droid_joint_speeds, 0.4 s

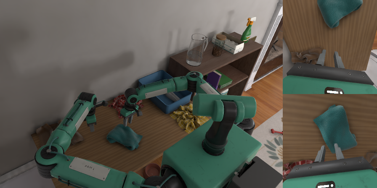R joints 85 22 -96 89 89 -75 58, 610 -20 84, -1 15 -99, -16 98 14, 32. L joints 94 37 -97 90 93 -86 -56, 648 199 161, 0 0 -100, -95 31 0, 29. Torso joints 656. Base. Camera -157 535 1158, 57 -49 -66, -62 -78 4

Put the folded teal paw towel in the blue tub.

[0.15, 0.03, -0.08, 0.23, 0.05, -0.14, -0.46, 0.67, 0.01, 0.00, 0.01, 0.00, 0.01, -0.01, 0.00, 0.74, -0.009, 0.000, 0.000, 0.000]
